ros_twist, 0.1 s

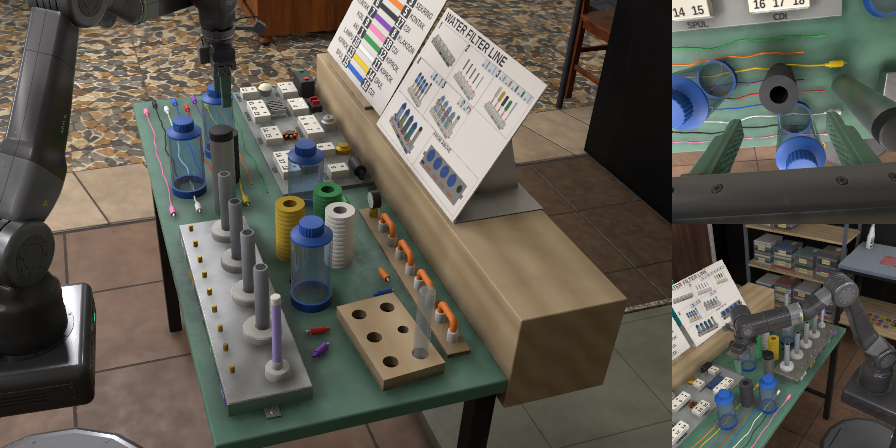R 476 438 222, 0 0 -100, 8 -100 0, 80. Base. Camera 330 -1165 957, 21 80 -56, 97 -23 2

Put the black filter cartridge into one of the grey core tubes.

twist: {linear: {x: 0.001, y: 0.020, z: -0.049}, angular: {x: 0.00, y: 0.00, z: 0.00}}
gripper: {position: 0.080}
cmd_vel: {linear: {x: 0.000, y: 0.000}, angular: {z: 0.00}}
